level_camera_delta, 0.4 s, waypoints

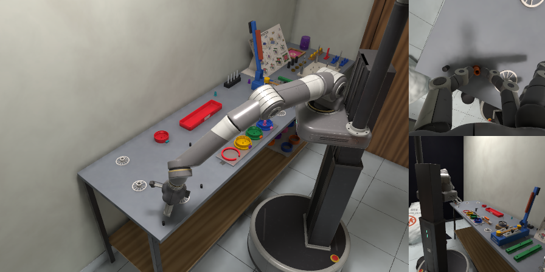R -152 1117 903, -22 97 14, 21 -9 97, 12, tips 0 -19 176, 30 125 157, 0 17 179, -30 123 158. Base. Camera 1949, 0 62 78, 100 0 0

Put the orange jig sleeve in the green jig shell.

R500490500500499500488t500510496i500492506m500484492r500493506 B500500500
